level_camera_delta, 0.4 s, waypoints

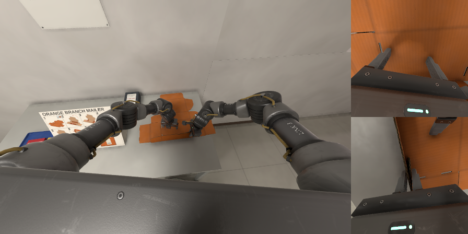R 107 762 370, -21 98 3, -15 -6 99, 13. L -41 798 447, 2 99 14, 99 0 -15, 93. Base. Head 4 56. Camera 1614, 0 83 56, 100 0 0

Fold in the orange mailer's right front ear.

R497501501500500501492 L499511499499500500501 B500500500 E499500
